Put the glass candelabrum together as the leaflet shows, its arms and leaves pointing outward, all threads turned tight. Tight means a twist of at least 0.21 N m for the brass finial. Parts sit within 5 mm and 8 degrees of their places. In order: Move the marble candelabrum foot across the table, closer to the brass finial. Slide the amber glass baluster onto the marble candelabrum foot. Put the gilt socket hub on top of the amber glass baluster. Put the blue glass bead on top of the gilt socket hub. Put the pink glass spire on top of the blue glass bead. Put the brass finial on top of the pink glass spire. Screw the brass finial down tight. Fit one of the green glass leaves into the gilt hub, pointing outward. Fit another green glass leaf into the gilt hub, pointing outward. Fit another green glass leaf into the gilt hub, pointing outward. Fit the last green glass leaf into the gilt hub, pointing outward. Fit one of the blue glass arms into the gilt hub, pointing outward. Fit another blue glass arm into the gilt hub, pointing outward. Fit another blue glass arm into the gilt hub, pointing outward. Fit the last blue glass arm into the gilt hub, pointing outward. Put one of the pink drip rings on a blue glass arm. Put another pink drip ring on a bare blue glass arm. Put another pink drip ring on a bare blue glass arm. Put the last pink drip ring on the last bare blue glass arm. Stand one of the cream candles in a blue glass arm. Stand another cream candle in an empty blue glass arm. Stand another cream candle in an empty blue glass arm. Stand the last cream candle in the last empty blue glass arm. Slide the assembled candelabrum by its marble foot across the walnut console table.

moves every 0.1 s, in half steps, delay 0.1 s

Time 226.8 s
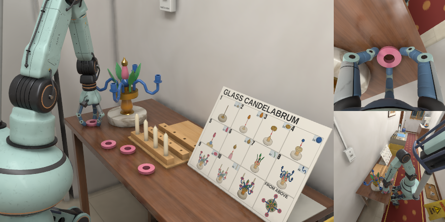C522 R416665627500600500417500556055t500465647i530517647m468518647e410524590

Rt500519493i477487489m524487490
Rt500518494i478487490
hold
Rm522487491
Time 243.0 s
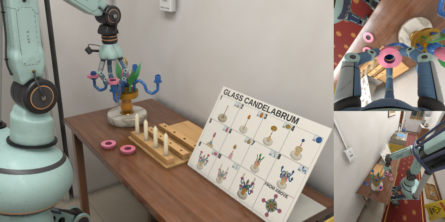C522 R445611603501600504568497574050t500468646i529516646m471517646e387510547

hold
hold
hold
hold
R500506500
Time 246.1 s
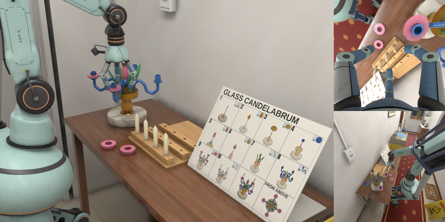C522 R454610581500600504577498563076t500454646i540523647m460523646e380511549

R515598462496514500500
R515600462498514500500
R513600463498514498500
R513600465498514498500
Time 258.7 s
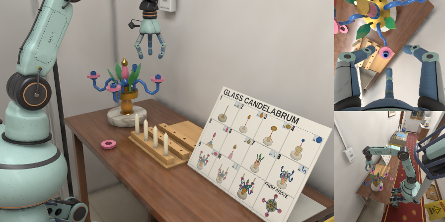C522 R480594640500600500584500555072t500456647i538522646m462522647e413522585

B500511500
B501511501
B501511501
B501511500
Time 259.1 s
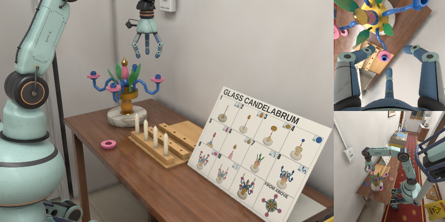C522 R477594643500600500583500555072t500456647i538522646m462522647e410522589

B500510500
B500510500
B500510500
B501510500
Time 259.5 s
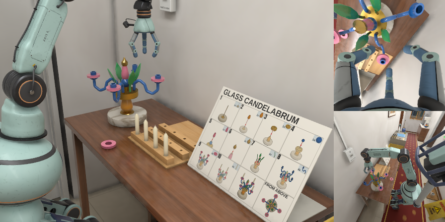C522 R474594646500600500583500555072t500456647i538522646m462522647e407522592

B501509500
B500508500
B500507500
B500507500
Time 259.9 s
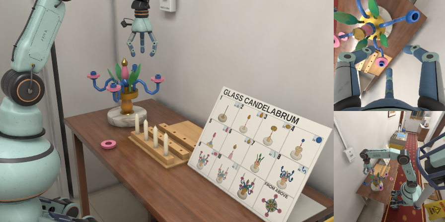C522 R472594649500600500583500555072t500456647i538522646m462522647e404522595

B500506500
B500505500
B501504500
B501504500
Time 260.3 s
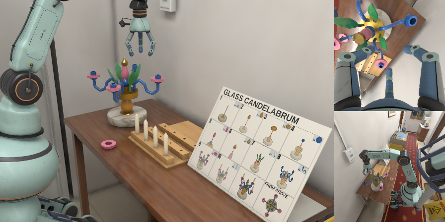C522 R470594651500600500583500555072t500456647i538522646m462522647e403522596

hold
B500502500
hold
hold
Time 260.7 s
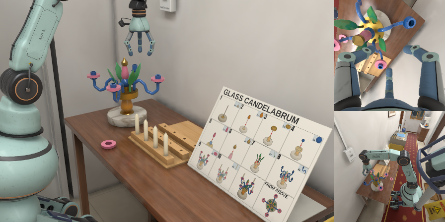C522 R469594652500600500583500555072t500456647i538522646m462522647e402522597

hold
hold
hold
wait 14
R500482500
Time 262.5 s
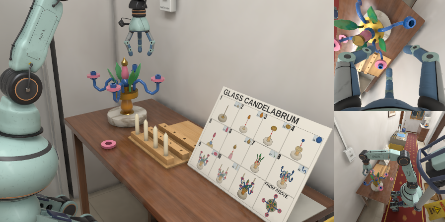C522 R469594652500600500583500555072t500456647i538522646m462522647e402522597

R500466500
R500464500
R500472500
R500484500
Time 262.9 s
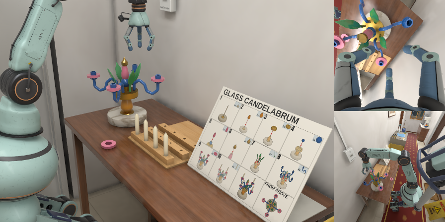C522 R469587652500600500583500555072t500456647i538522646m462522647e402522597

hold
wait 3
B499500500
B491502500
B480504500
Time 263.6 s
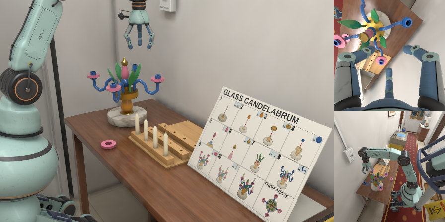C522 R469586652500600500583500555072t500456647i538522646m462522647e401522596

B474506500
B478505500
hold
hold
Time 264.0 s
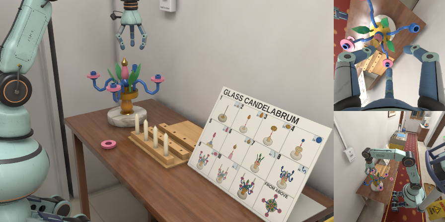C522 R460585646500600500583500555072t500456647i538522646m462522647e394522592

hold
hold
hold
hold
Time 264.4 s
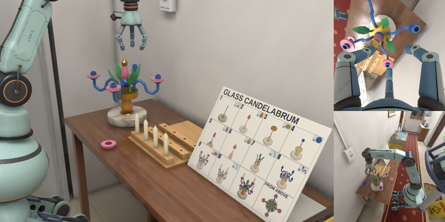C522 R461586647500600500583500555072t500456647i538522646m462522647e394522592

hold
R488500479500496500500t500498500i502501500m498501500
R471500452500492500500
R457498430500490500500
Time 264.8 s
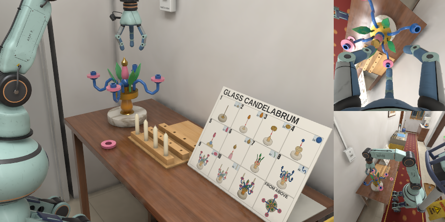C522 R459586644500600500582500557073t500455647i539522646m461522647e390519588

R450498418500488500500
R448500412500486500500
R445500411500484500500
R445500411498484502500
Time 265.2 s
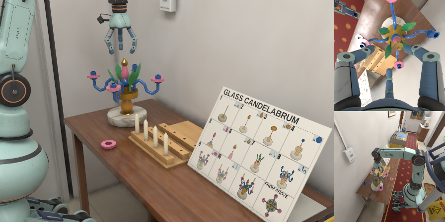C522 R449586626500600501576499565076t500454647i540523646m460523647e375512576

R447502410498484502500
R451514410498484502500
R456530412498484500500
R466550419498482500500
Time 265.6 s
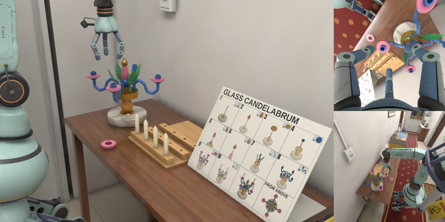C522 R439588608500600501569499572076t500454647i540523646m460523647e363511569

R479566428498482500500
R493580442498482500500
R502590456498484500500
R509596463498484500500
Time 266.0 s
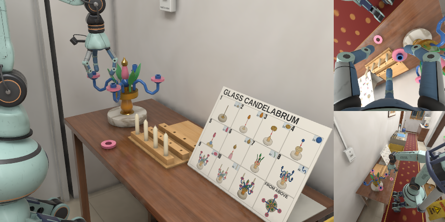C522 R435604592500600501557499582076t500454647i540523646m460523647e357511570

R511598467498484500500
R513596471500486500500
R513598469500486500500
R513596469500486498500
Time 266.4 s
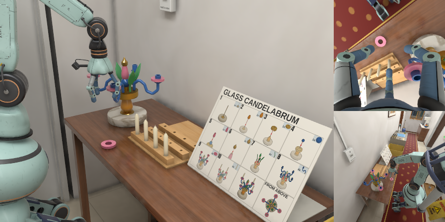C522 R437626584499600500548500588076t500454647i540523646m460523647e371512574

R513596471500486498500
R513596471500486498500
R512590473500486498500
R510568479500488498500
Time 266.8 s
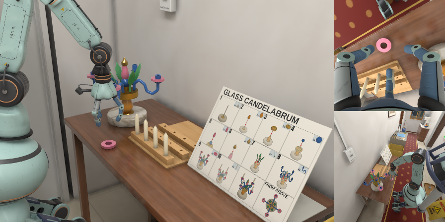C522 R440647578499600500538500593076t500454647i540523646m460523647e389516577

R507546485
R503526492500496500500
R500510496
R500502500
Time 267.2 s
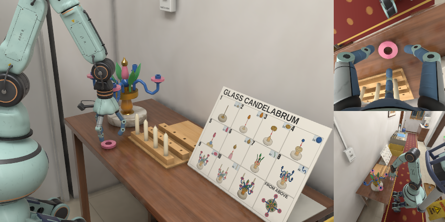C522 R441655575499600500533500594076t500454647i540523646m460523647e396519577

hold
hold
hold
hold
R502524498
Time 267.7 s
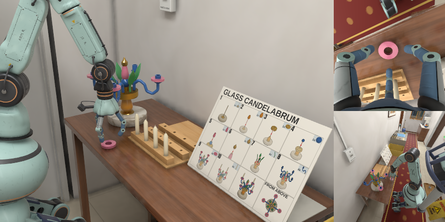C522 R441656575500600500533500594076t500454647i540523646m460523647e396519577

R502544496t500505500i496498500m504498500
R502546498
R500534500500500498500t500505500i496498500m504498500
R498518500t500505500i496498500m504498500
